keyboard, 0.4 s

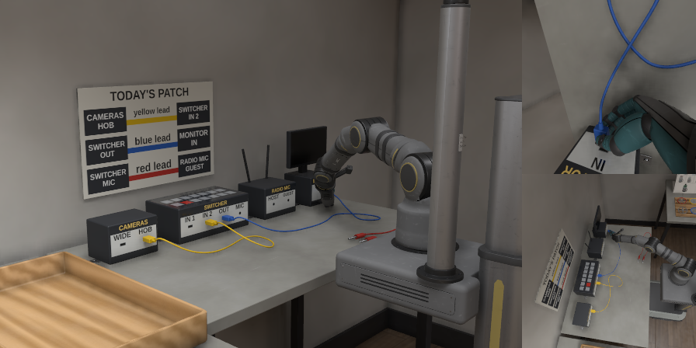R 226 478 2040, 7 6 100, 3 100 -7, 7, tips 13 29 104, 19 49 105, 6 48 105. Base. Camera 522, 0 20 98, 100 0 0

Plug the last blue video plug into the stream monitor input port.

> d1 f1 s1 x7 thumb -1 -1 1 index 0 1 1 middle 0 0 1
